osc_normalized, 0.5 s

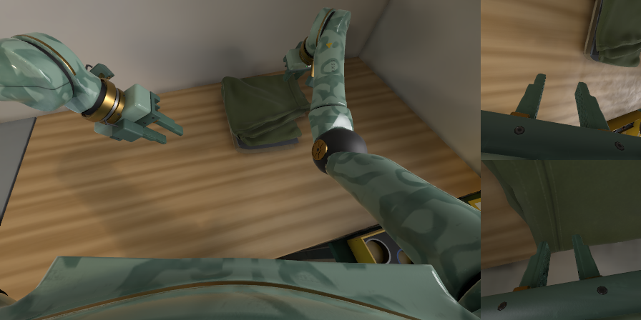R 725 -162 866, 44 14 -89, -27 96 2, 30. L 416 167 940, 22 -42 -88, 15 -88 46, 40. Base. Camera 168 2 1269, 49 1 -87, 2 -100 0

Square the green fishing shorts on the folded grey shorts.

[0.025, 0.016, -0.136, 0.001, -0.007, 0.003, 0.45, 0.000, 0.000, 0.000, 0.000, 0.000, 0.000, 0.27, 0.000, 0.000, 0.000]
